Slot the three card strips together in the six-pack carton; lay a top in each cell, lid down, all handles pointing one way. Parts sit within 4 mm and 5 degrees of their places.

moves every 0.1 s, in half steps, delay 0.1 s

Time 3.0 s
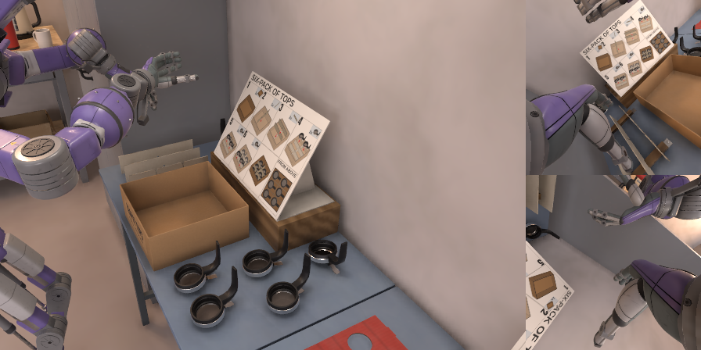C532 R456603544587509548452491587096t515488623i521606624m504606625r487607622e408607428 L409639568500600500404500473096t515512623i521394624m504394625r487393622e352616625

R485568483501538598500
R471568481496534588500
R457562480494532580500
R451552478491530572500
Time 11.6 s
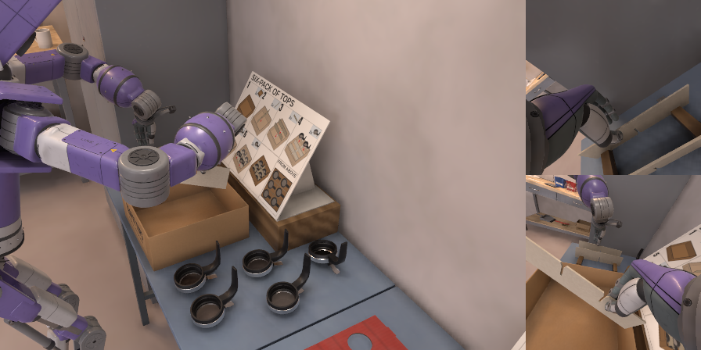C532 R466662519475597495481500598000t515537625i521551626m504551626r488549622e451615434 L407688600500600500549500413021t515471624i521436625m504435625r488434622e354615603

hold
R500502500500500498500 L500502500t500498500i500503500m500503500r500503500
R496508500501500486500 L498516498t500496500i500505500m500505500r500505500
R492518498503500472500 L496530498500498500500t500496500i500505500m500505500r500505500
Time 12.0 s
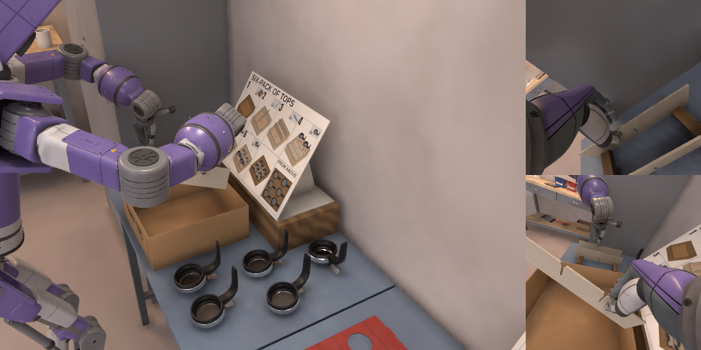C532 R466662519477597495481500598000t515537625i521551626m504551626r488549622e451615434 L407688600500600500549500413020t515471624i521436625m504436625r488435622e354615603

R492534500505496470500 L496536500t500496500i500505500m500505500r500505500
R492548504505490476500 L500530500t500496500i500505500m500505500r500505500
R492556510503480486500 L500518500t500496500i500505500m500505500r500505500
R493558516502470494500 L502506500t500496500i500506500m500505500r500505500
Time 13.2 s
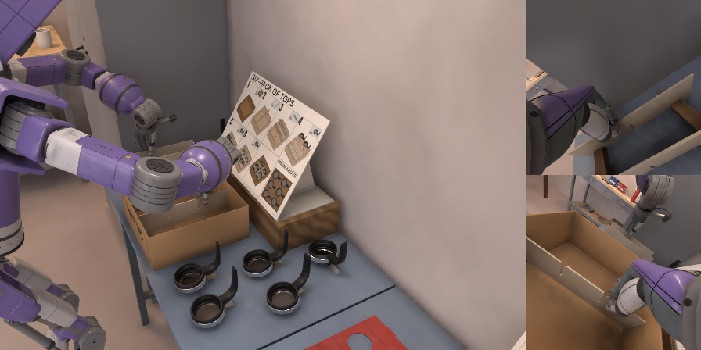C532 R463694525498600497444501583000t516537625i521551626m504551626r488549622e453626443 L406695600500600500549500413000t515463624i522449625m504448625r487449622e354619602

R500510500
R500504500 Lr501504498
hold
hold
L500472500
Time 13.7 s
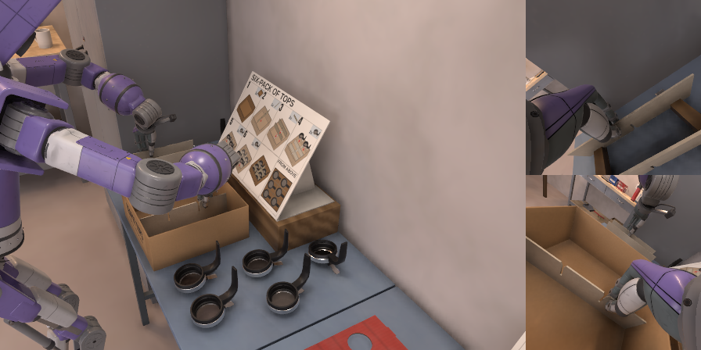C532 R463696525498600497444501583000t516537625i521551626m504551626r488549622e453627444 L406695600500600500549500413000t515463624i522449625m504448625r487450622e354619602

Rt500511496r499500500 L500440500
L498406498500500500500e491442512
L496384492498502502500e494406508
L489370478500508500500i499506498r500501500e488390505
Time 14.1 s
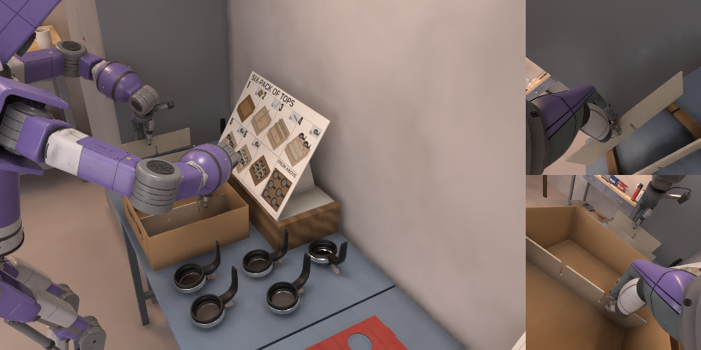C532 R463696525498600497444501583000t515537624i521551626m504551626r487550622e453627444 L406680600500600500549500413000t516463624i522448626m504449625r487451622e353613603

Rr501499500 L476380459500516500500e480410503
L459416430500528502500e476442505
L451456402500542502500e490464498
L468482383500556502500
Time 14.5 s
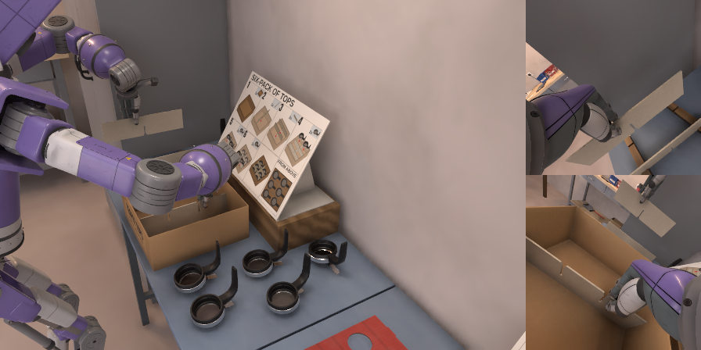C532 R463696525498600497444501583000t515537624i521551626m504551626r487549622e453627444 L399659588501600500534500406000t516462624i521448626m504449625r487451622e349594604

L492494374498568502500
L520500379498576502500
L543500388498578502500
L559502397498578502500e554490457
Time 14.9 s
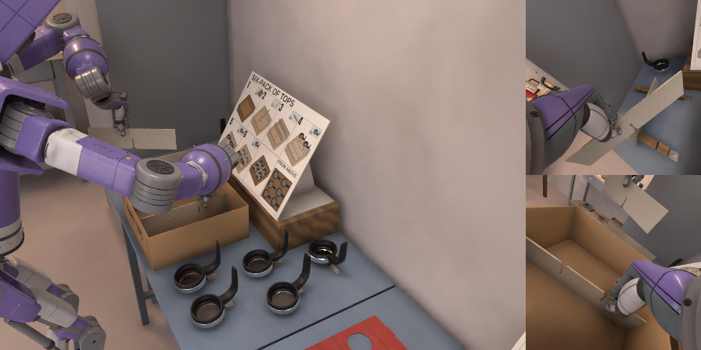C532 R463696525498600497444501583000t515537624i521551626m504551626r487549622e453627444 L400657562500600500483500401000t516462624i521448626m504449625r487451622e356590599

L569502403498580500500e546488458
L578500406500580498500t500491497r501502499e540496462
L582500410498578498500e534500464
L584502410498578500500
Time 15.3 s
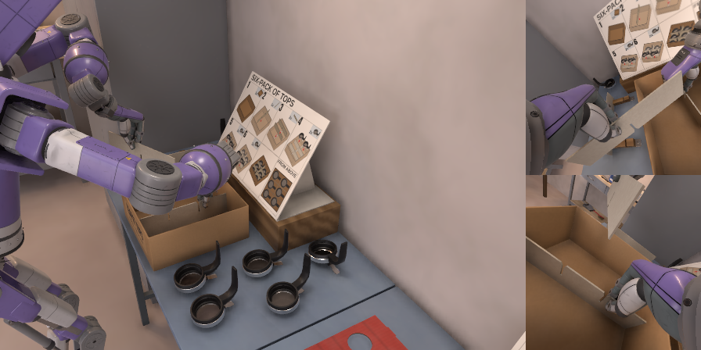C532 R463696525498600497444501583000t515537624i521551626m504551626r487550622e453627444 L415657541500600501431500428000t516462624i521448626m504449625r487451622e367589590

L582502414498576500500
L580508416498574498500e529534477
L573514426498566498500e527564483
L554522447498550498500e520574491
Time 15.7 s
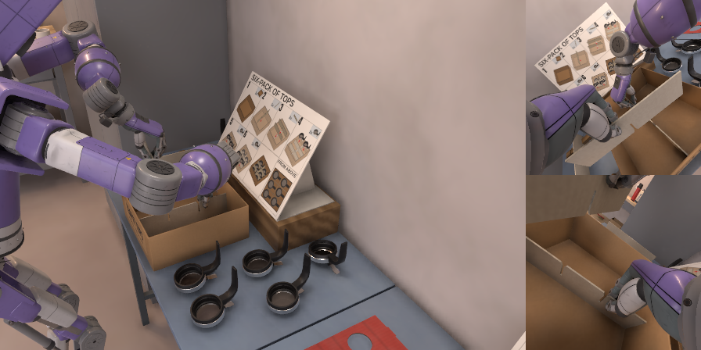C532 R463696525498600497444501583000t515537624i521551626m504551626r487549622e453627444 L432658523499600501403499475000t516462624i521448626m504449625r487451622e374592583

L534528466498532498500e512564493
L517520483498516498500e506540496
Le500514500
L502502502
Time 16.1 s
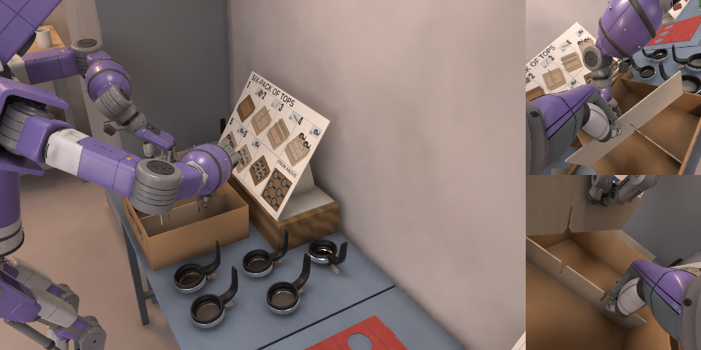C532 R463696525498600497444501583000t515537624i521551626m504551626r487550622e453627444 L438662516499600500400499496000t516462624i521448626m504449625r487451622e377604581

hold
hold
hold
L502524502498498494500e494536508
L502546504494496490500e489570513
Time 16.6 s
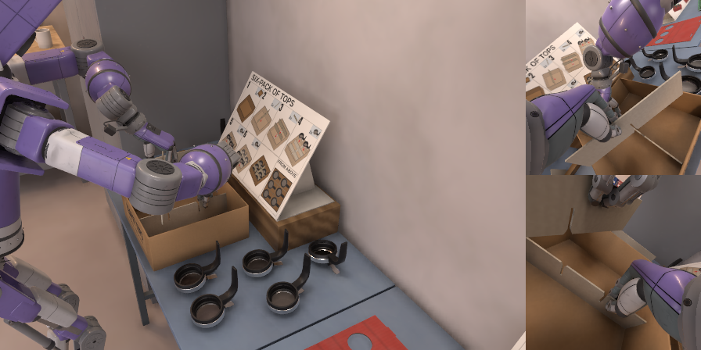C532 R463696525498600497444501583000t515537624i521551626m504551626r487550622e453627444 L438663516500600500400500495000t516462624i521448626m504449625r487451622e377605581

L498550502496486492500e492578502
L496538500498474496500e499570486
L494528496500466498500e505562474
L494522496500464500500e507558470
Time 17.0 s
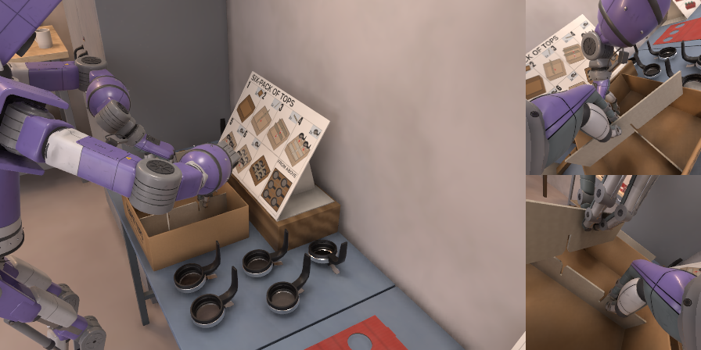C532 R463696525498600497444501583000t515537624i521551626m504551626r487550622e453627444 L438672516505600497401505485000t516462624i521448626m504449625r487451622e376620581

L494522496500470500500e505556470
L494524498502476500500e499552472
L498524500502486500500e495542480
L500526500e492534490
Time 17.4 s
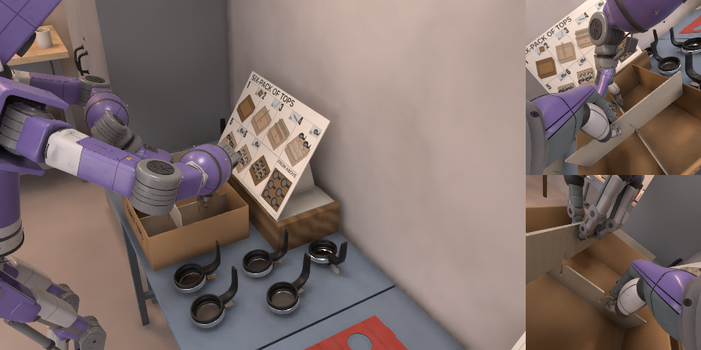C532 R463696525498600497444501583000t515537624i521551626m504551626r487550622e453627444 L437677516506600498407505463000t516462624i521448626m504449625r487451622e376632575

Rt499511496r500498499 L500532500e488538493
L500536500e482544491
L500544500e477552487
L500546500e477552487
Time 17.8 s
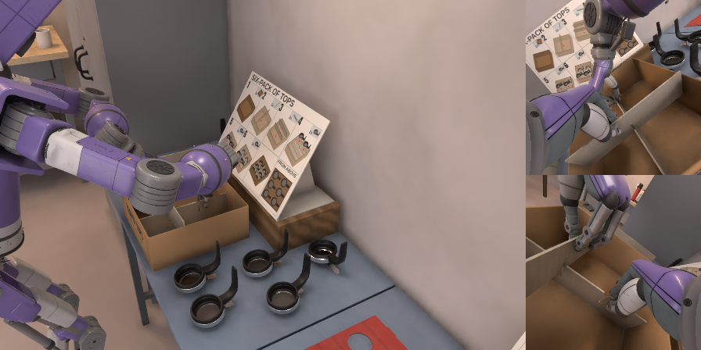C532 R463696525498600497444501583000t515537624i521551626m504551626r487549622e453627444 L437683516506600499408505461000t516462624i521448626m504449625r487451622e374641573

L500546500e477548487
L500538500e482532491
L500530500t499491497i499507497e486522493
L500522500e488520493
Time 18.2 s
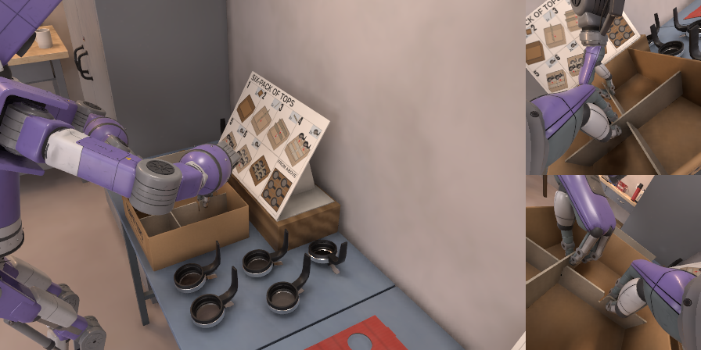C532 R463696525498600497444501583000t515537624i521551626m504551626r487549622e453627444 L437693516506600499408505461000t516462624i521448626m504449625r487451622e369650570

L500512500
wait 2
R500500500t500508498i500496499 L500500500t499494498i499505498r500501500
R500498500t500503500i500499500m500499500r500499500 Lt500498500i500502500
Rt500499500i500501500m500501500r500501500 Lt500501500i500499500m500499500r500499500
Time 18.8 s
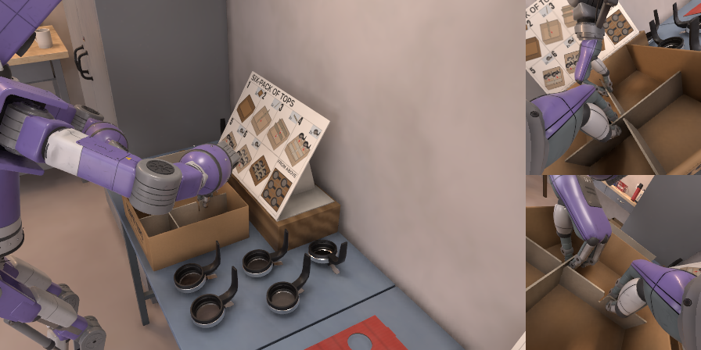C532 R463696525498600497444501583000t515537624i521551626m504551626r487549622e453627444 L437696516506600499408505461000t515462624i521448626m504449625r487451622e367653569

R500496500m500502500r500502500 L500496500t500501500i500499500m500498500
R500474500t500498499i500502500m500503500r500503500 L500474500t500502499i500495500m500497500r500497500
R502446500t500498500i500502500m500503500r500503500 L500448502t500502499i500497499m500497500r500497500
R504418492t500494500i500507500m500507500r500507500 L498420506500496500500t500505499i500490499m500493500r500492500e520466509
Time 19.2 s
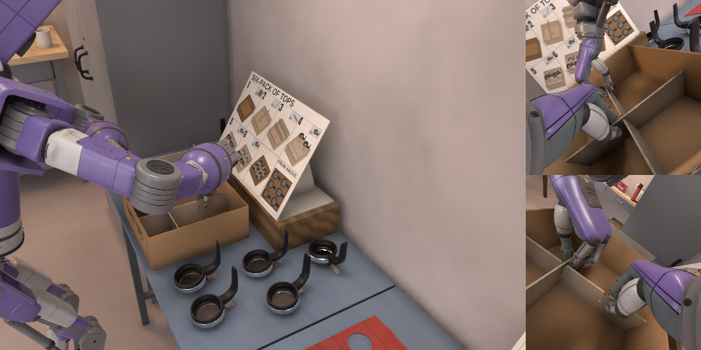C532 R463694525498600497444501583002t515535624i521553626m504553626r487551622e453627443 L437693516506600499408505461003t515465625i521448626m504447625r487450622e368652569

R507406478500502500500t500490500i500512500m500512500r500513500 L495406518500486502500t500508500i500487499m500489500r500484501e531438521
R517418439502504500500t500493500i500511500r501511500 L484418551500462502500t500506501i500489500r500487500e530416535
R527444401502508500500t500498500r501508500 L472444585500440504500t500502500e518412545
R532472378500510500500 L467470604500428504500e504420548
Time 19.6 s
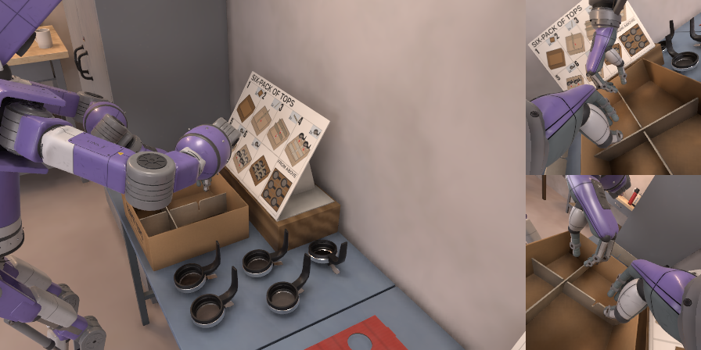C532 R465675519498600498445501584022t515527624i521563626m504564626r487563622e451619436 L435676521506600499414504449021t515472624i521436625m504437625r487436622e373640574

R534488376500508500500t500502500 L467488608500424504500t500499500e498430544
R538496374502510500500 L469496612500422504500e492432542
R536502376502510500500 L469500612500422504500e488434539
R534500382500508498500 L467500610498424502500e482432537
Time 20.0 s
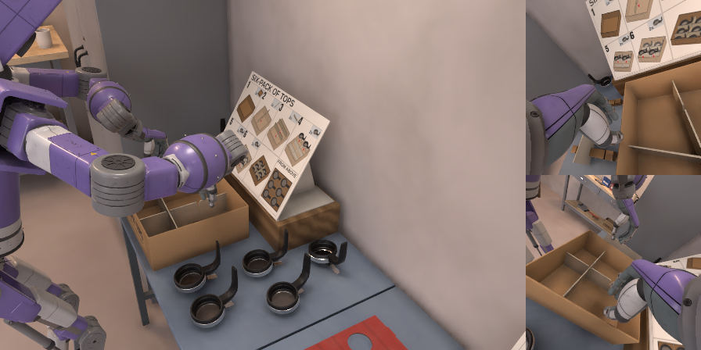C532 R473671492499600499452500588022t515528624i521566626m504566626r488566622e442609418 L428672544503600501454502411022t515471624i521435625m504435625r487434622e373624584

R529504393500508498500 L465502610498424502500e480434533
R522504417 L467508610498424504500e481438527
R515506445500504500500 L469520606498426504500e483448521
R509504474 L472544593498434502500e485480515
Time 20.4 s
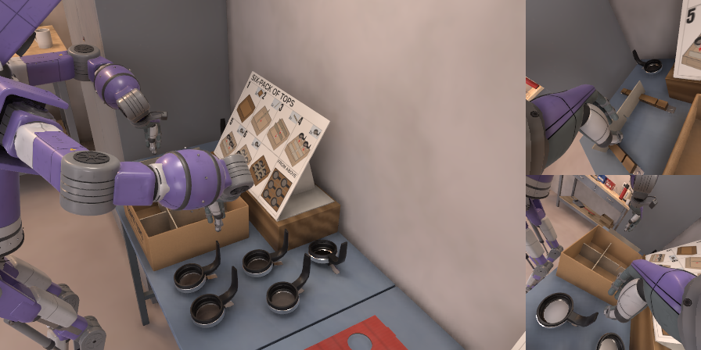C532 R479672469500600500457500590022t515528624i521566626m504566626r488566622e435603410 L420672568501600501510500400022t515471624i521435625m504435625r487434622e368610591

L478566579500446500500e485520513
R500502500 L486568549500468500500e494538504
L493554520500486500500
L498528504
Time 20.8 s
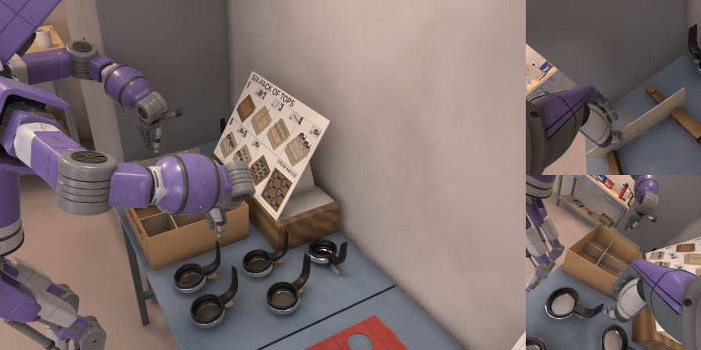C532 R480673466500600500458500591022t515528624i521566626m504566626r488566622e434603410 L416684585500600500548500412022t515471624i521434625m504435625r487434622e366611594

hold
hold
hold
Rt500499500i500502500m500499499
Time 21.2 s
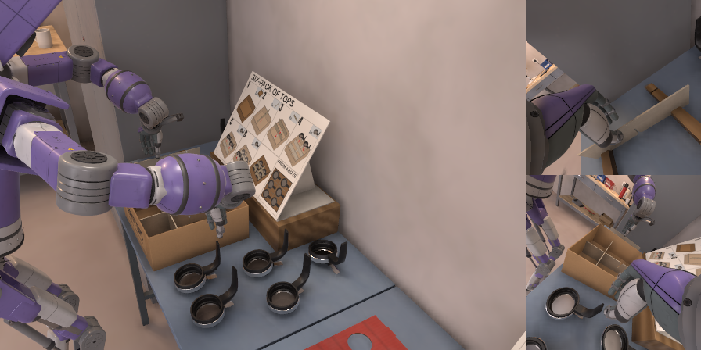C532 R480672466500600500458500591022t515528624i521566626m504566626r488566622e434603410 L415688585500600500549500413022t515471624i521434625m504435625r487434622e366614594

Rt500490502i499512502m501491493r500495497
Rt500476502i497526501m501481477r501481484
Rt500468500i495532499m502480462r502474465
Rt500470497i497525497m500489464r502480456
Rt500481496i498515496m501497477r501494466
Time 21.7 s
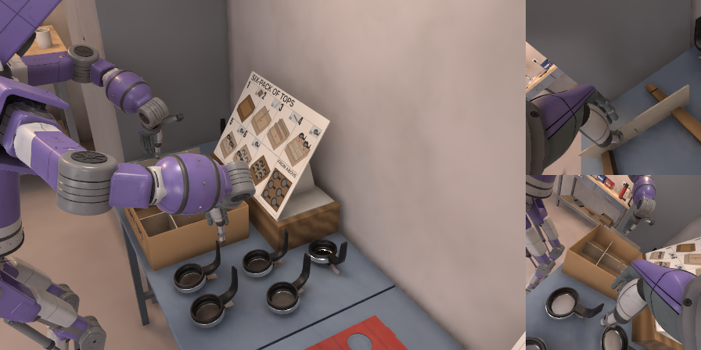C532 R480672466500600500458500591047t515507627i519591628m505546602r489546604e434603410 L415688585500600500549500413022t515471624i521434625m504435625r487434622e366614594

Ri498506498m501499490r500502481
Rm501499494r500501491
Rm500500495r500500496
hold
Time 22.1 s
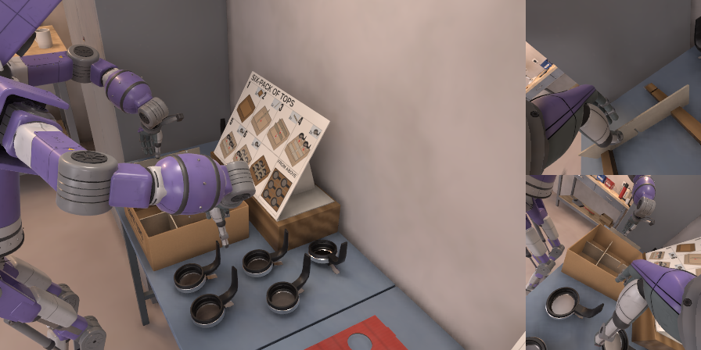C532 R480672466500600500458500591071t515488623i516606624m506543578r490541568e434603410 L415688585500600500549500413022t515471624i521434625m504435625r487434622e366614594

Rr500500499
hold
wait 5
Rt500510501i500496501 L498516498t500496500i500505500m500504500r500505500
Rt500516502i500491502 L496532498500498500500t500495500r500506500
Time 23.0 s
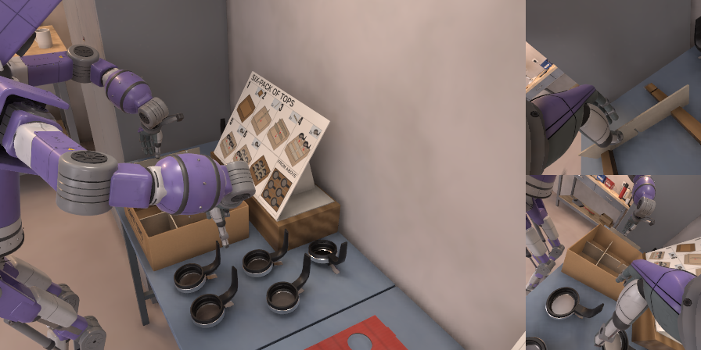C532 R480672465500600500458500591072t515488623i515605624m506543574r490540566e434603410 L415688585500600500549500413022t515471624i521434625m504435625r487434622e366614594

Rt500516501i500489501 L496538498i500505500m500504500r500506500
Rt500514500i500487500 L500532500t500496500i500506500m500504500r500506500
Rt500512500i500489500 L500518500t500496500i500505500m500504500r500506500
Rt500512500i500488500 Lt499496500i500506500m500504500r500506500
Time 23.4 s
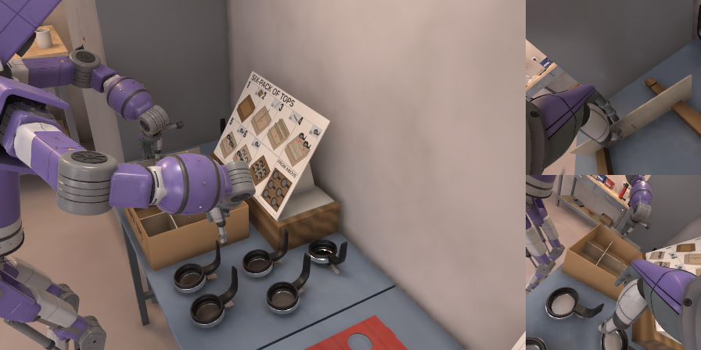C532 R480672466500600500458500591047t515506624i515592625m506543574r490540566e434603410 L415695585500600500550500413011t516466624i521441626m504440625r487441622e366618593

Rt500511500i500488500 Lt499496500i500506500m500504500r500506500
Rt500503500i500489500 Lt500496500i500506500m500504500
Rt500502500i500495500 Lt500499500m500505500r500502499
Rt500501500i500496500 Lt500500499i500502499m500505500
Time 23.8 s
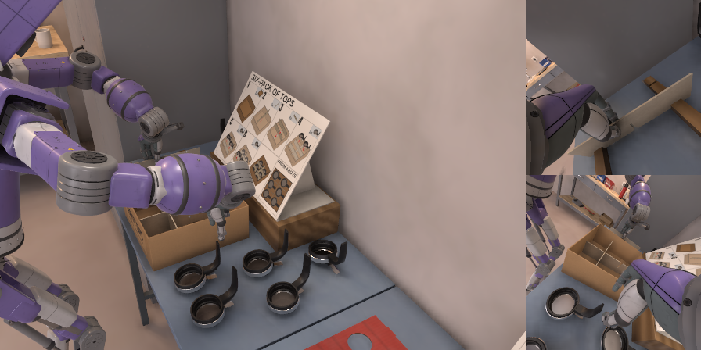C532 R480672465500600500458500591027t515518624i515577625m506543574r490540566e434603410 L415695585500600500550500413002t515463625i521447626m504445625r487448623e366618593

Rt500503500 Lt500494498i500504498m500500499r500502499
Rt500502500i500496500 Lt501489497i500505498m500499499
Rt501507499i501491499m500500497r500500497 Lt501488496i500505498
Rt500501500i499500500m500501500r500501500 Lt501490497i499506498r501502499
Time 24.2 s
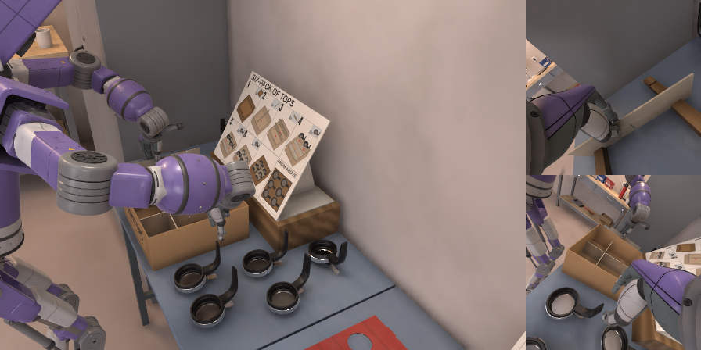C532 R480672465500600500458500591024t515520624i516573626m506543574r490540566e434603410 L415695585500600500550500413000t515463624i521448626m504447624r487448622e366618593

Ri499502500m500500501r500500501 L500496500t501489496i499508497m500501499r501503499
L502472500t502483494i499511496m500503499r501504498
Rm500500501 L502442500t502482494i499512496e498462508
L502408498500502500500t502482493e494442510
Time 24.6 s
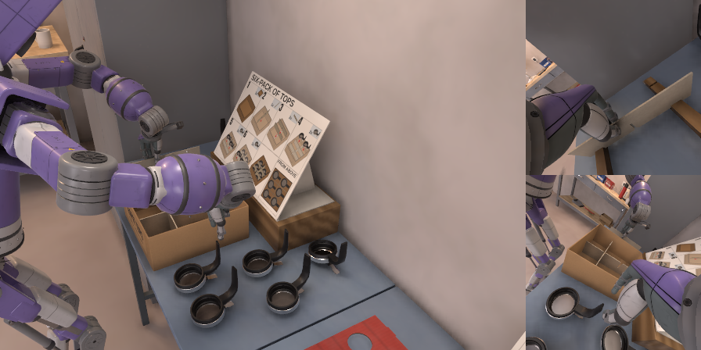C532 R480672466500600500458500591022t515521624i515573625m506543574r490540566e434603410 L415693585500600500549500413000t515462624i522448626m504447624r487448622e366617593

L506384492500508502500i498513495e492430508
L519376475500524500500e502408496
L532388456500544500500e511406481
L547414440500562502500e517430473
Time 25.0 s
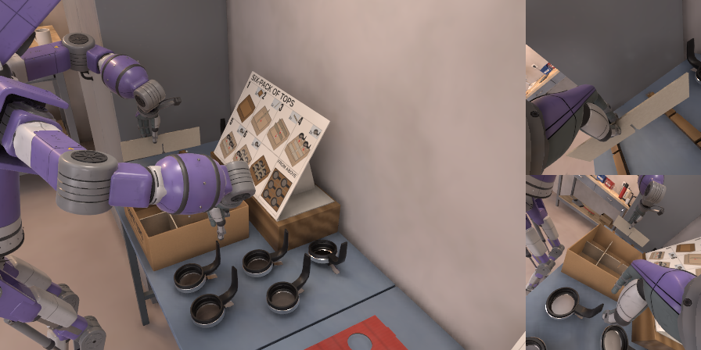C532 R480673466500600500458500591022t515521624i515573625m506543574r490540566e434603410 L417670582501600500542500409000t515461624i522449626m504448624r487449621e365602594

L557448427500572502500e521456469
L559480425500576500500e521480473
L559494425500578500500e519492477
L558502423498580500500e519508481
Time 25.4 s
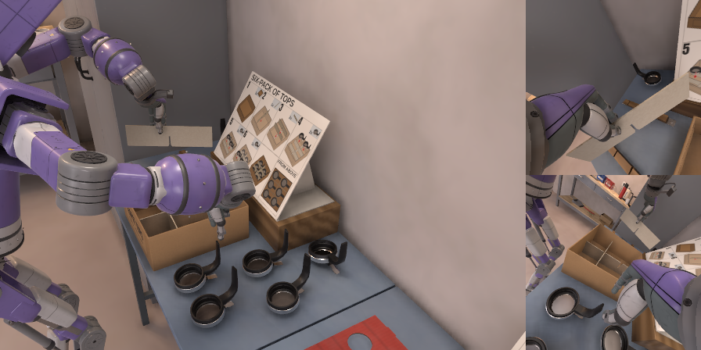C532 R480672465500600500458500591022t515521624i515573625m506543574r490540566e434603410 L428657568500600500492500400000t515461624i522449626m504448624r487449621e369591588

L558500423498578498500
L558500423498578498500
R500500500 L561502425500578498500
L561504425500578498500e516542491
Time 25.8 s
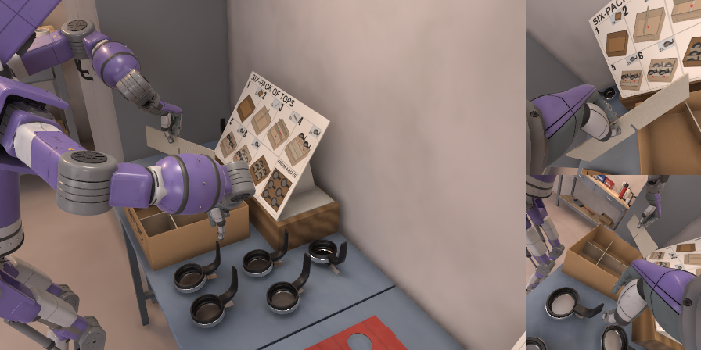C532 R480672466500600500458500591022t515521624i515573625m506543574r490540566e434603410 L441657551499600500438500422000t515461624i522449626m504448624r487449621e373592584

L557504427498576500500e516576495
L555510431498572500500e516586491
L551516440498564498500e515560483
L538524452498548498500
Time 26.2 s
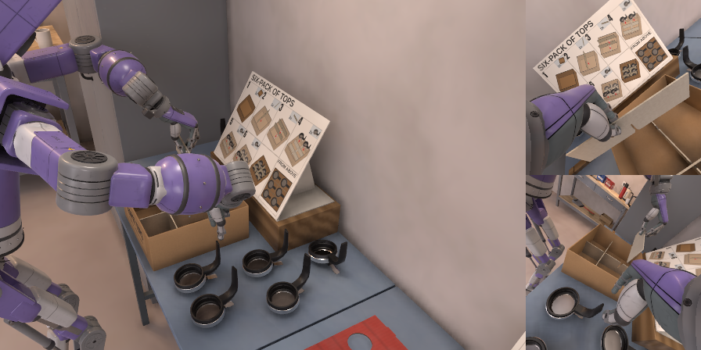C532 R480672466500600500458500591022t515521624i515573625m506543574r490540566e434603410 L453658535499600501405499468000t515461624i522449626m504448624r487449621e377604581

L527528469498532498500
L511522487498516498500
hold
hold
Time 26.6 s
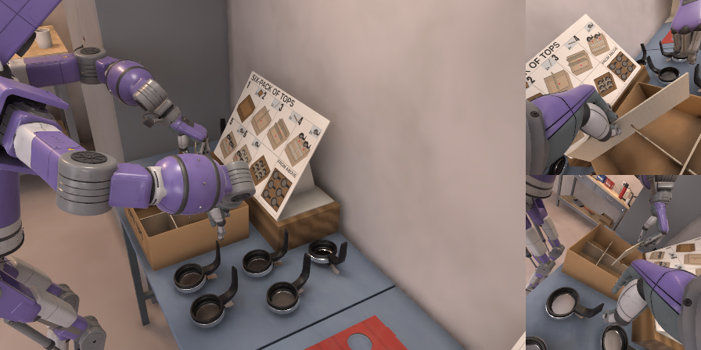C532 R480672465500600500458500591022t515521624i515573625m506543574r490540566e434603410 L459662527500600500400500495000t515461624i522449626m504448624r487449621e379610578

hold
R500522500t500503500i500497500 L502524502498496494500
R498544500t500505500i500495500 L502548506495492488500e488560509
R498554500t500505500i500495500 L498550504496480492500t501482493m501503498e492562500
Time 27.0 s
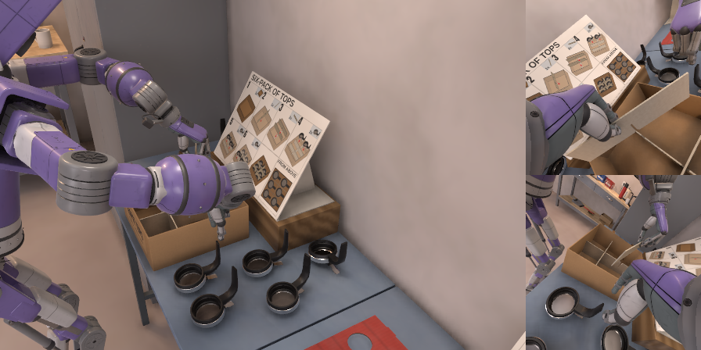C532 R480674465500600500458500591022t515521624i515573625m506543574r490540566e434603410 L459664528502600500400502494000t515461624i522449626m504448624r487449621e379611579

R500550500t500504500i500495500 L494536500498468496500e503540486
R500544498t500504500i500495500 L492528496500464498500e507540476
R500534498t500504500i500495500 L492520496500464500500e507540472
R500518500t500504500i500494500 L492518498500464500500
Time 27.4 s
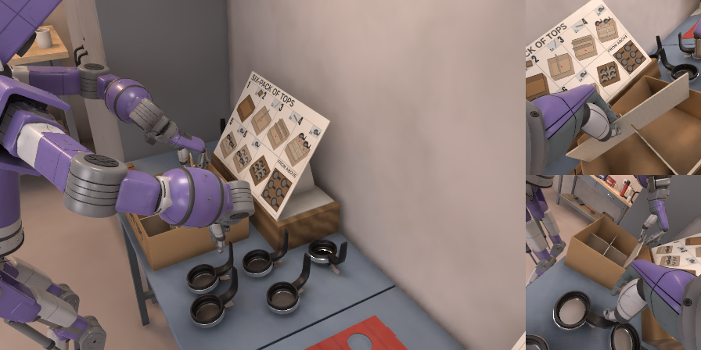C532 R480685465500600500458500591013t515527624i515567626m506543574r490540566e436606412 L458673528506600498404506474000t515461624i522449626m505448624r487449621e378623577

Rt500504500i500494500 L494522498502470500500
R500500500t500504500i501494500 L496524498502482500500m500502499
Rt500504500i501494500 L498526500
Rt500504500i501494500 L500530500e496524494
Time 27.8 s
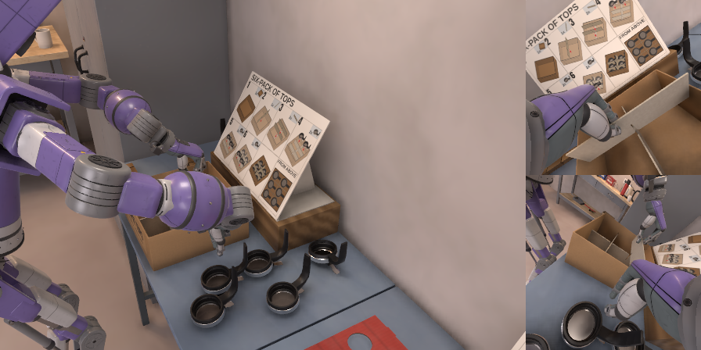C532 R480687465500600500458500591005t515532624i516559626m506543574r490540566e437607413 L457678528507600500412506454000t515461624i522449626m505448624r487449621e380628572

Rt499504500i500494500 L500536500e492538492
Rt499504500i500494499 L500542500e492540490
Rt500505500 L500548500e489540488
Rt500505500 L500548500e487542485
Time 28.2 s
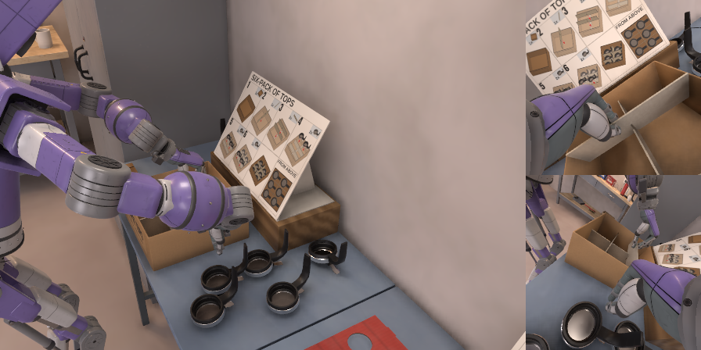C532 R480687465500600500458500591000t515537624i516553626m506543574r490540566e437607413 L457685528506600500412506454000t515461624i522449626m505448624r487449621e378635570

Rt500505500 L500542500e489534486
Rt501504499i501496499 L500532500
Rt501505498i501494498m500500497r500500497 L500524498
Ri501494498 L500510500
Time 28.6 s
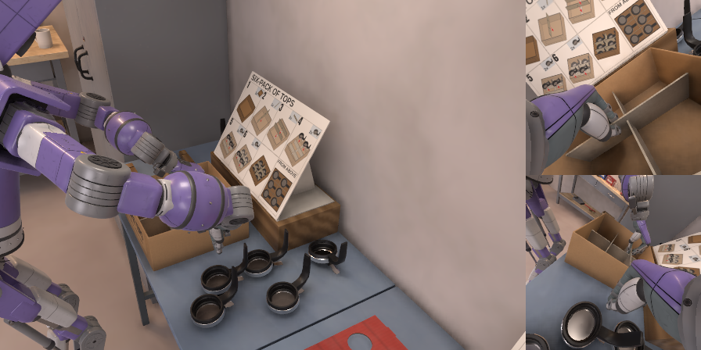C532 R480687465500600500458500591000t515540625i516552626m506543574r490540566e437607413 L457694528506600500412506454000t515461624i522449626m505448624r487449621e376642568

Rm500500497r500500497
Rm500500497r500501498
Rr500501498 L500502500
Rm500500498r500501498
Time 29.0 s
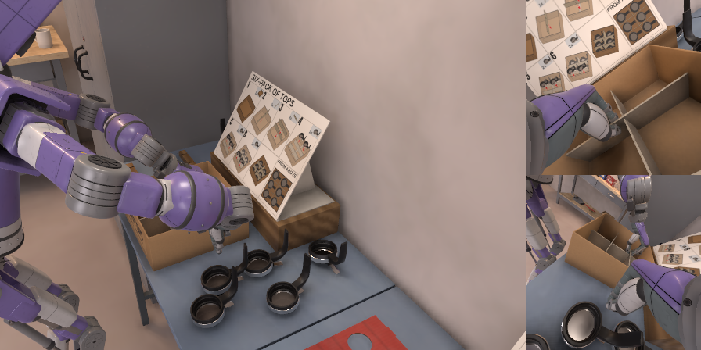C532 R480687465500600500458500591000t515540624i517551625m506544570r490541562e437607413 L457696528507600500412506454000t515461624i522449626m505448624r487449621e376642567

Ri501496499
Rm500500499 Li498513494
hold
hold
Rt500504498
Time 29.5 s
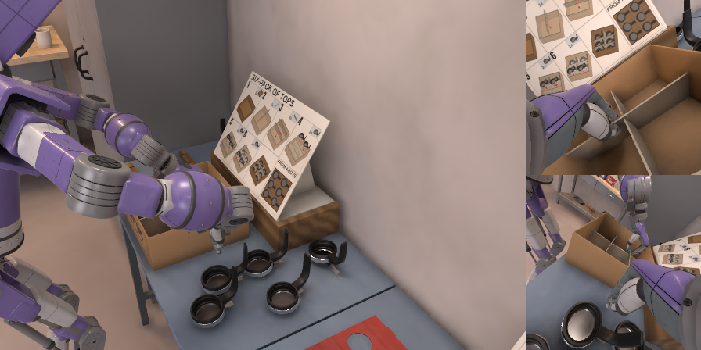C532 R480687465500600500458500591000t515540624i517551626m506544568r490541561e437607413 L457696528507600500412506454000t516461624i523449626m505448624r487449621e376642567

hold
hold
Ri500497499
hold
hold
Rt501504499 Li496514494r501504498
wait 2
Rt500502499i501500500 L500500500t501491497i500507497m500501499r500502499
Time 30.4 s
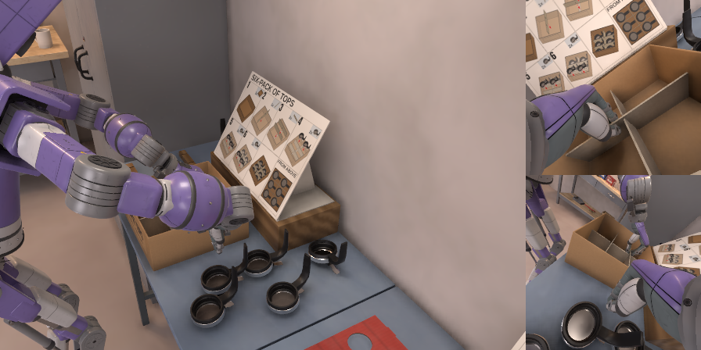C532 R480687465500600500458500591000t515539624i517550625m506544568r490541561e437607413 L457696528507600500412506454000t515461624i520449626m505448624r488449621e376642567

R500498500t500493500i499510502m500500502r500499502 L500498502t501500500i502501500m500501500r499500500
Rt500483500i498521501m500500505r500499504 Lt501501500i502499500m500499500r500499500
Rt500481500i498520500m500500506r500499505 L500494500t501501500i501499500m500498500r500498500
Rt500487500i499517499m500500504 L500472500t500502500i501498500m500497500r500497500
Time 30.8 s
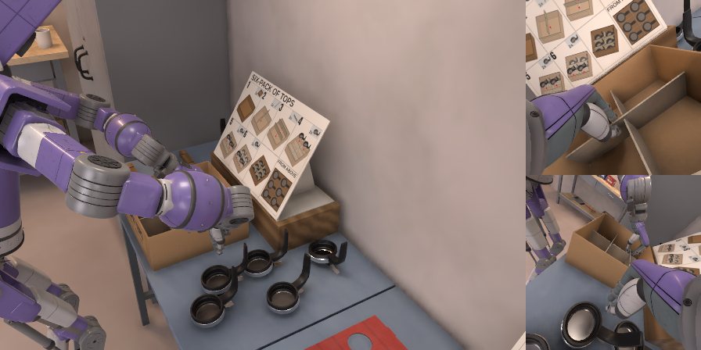C532 R480687465500600500458500591003t515532624i516558627m506543571r490540563e437607413 L457696528506600500412506454001t515463625i521447626m505448624r487449621e376642567

R500494500i499509499 L498444502t500502500i501497500m500497500r500497500
R502470500500502500500 L492414510500500502500t500508500i501488500m500491501r500492500
R512444497 L479400523i500487500m500491501r501492500e500454540
R544430494500502500500 L453414554t500505500i499492499m500492501r500491500e475452573
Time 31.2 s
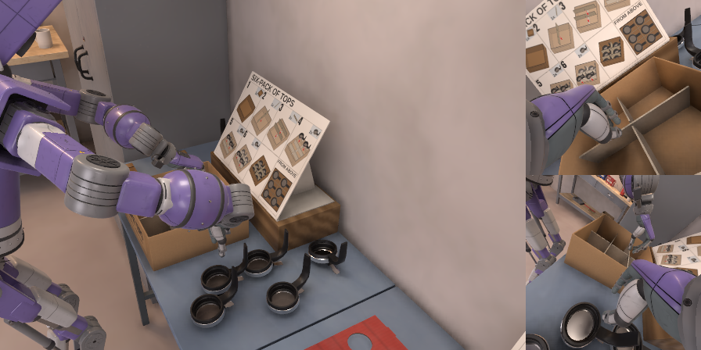C532 R480684465500600500458500591024t515519624i515574626m506543574r490540566e436606412 L456684529506600500412506454009t515466625i522443626m505443624r487444621e376638570

R576432492500504500500t500501500 L428440585r500493501e447462599
R578462494498506500500 L415466604e421478604
R560494495498504500500 L411482606498500504500m499499500e404490597
R534504496500502500500 L409488606e394492587
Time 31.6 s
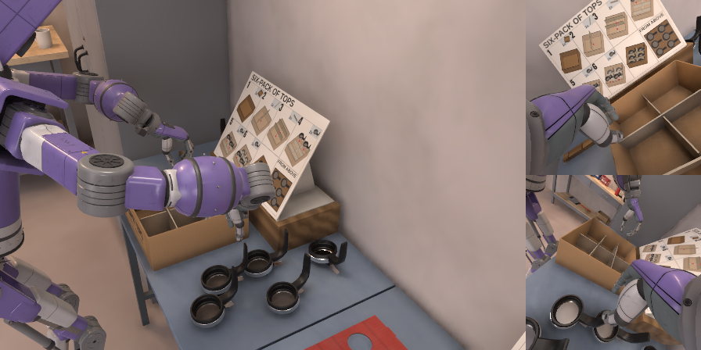C532 R493672464500600500461500592024t515520624i515574626m506543574r490540566e440608416 L443670545506600500412506454022t516471625i521435625m505435625r488435622e366630589

L405492609e382490580
L405492609e373484568
R500500500 L405492609500500504500e367480556
L407492609e362476543
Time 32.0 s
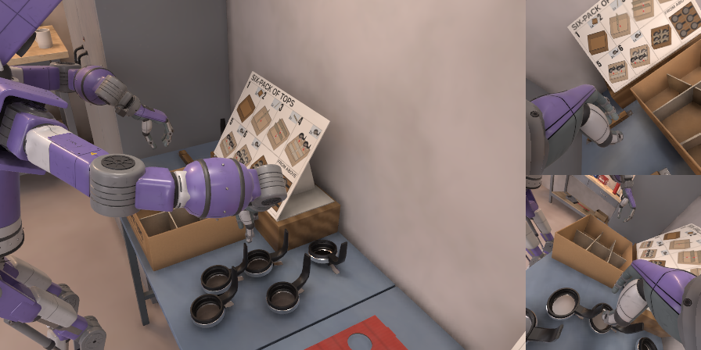C532 R497672463500600500462500592024t515520624i515574626m506543574r490540566e443610420 L423668567505600500411505454022t516472625i521435625m504434625r488434622e341628606

L409492606e361474529
L411492604500500502500e363472515
L418492596e378470502
L435492575
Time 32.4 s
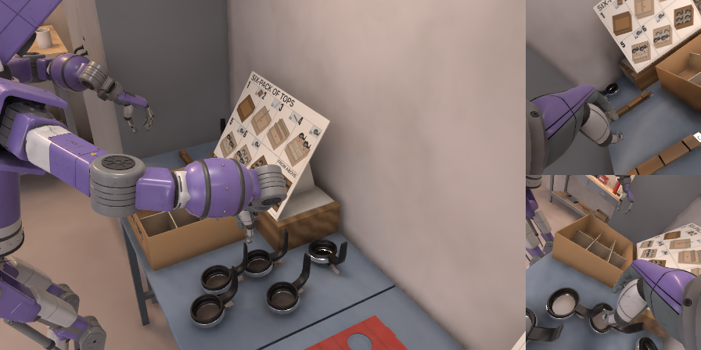C532 R497673463500600500462500592024t515520624i515574626m506543574r490540566e443611420 L403666591504600500411503454022t515472625i521435625m504434625r488434622e311623613

L456496550
L479498525
L494500508
hold
